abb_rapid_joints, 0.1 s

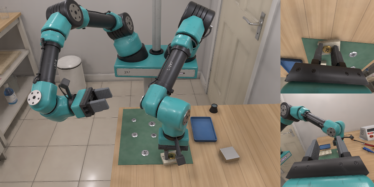R joints 8 56 65 81 95 59, 724 -142 213, 0 97 26, 100 1 -1, 50. L joints -14 65 63 -23 59 27, 786 82 26, 0 0 -100, 0 -100 0, 27. Camera 1335 43 692, -80 -9 -60, -9 100 -3
T_ROB_R: MoveAbsJ [8.4,55.6,64.8,81.3,94.9,59.3], vmax, fine, tool0;
T_ROB_R: g_MoveTo 50.2;
T_ROB_L: MoveAbsJ [-14.4,65.2,63.2,-22.7,59.1,27.2], vmax, fine, tool0;
T_ROB_L: g_MoveTo 27.2;

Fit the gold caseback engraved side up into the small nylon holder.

T_ROB_L: g_MoveTo 42.2;
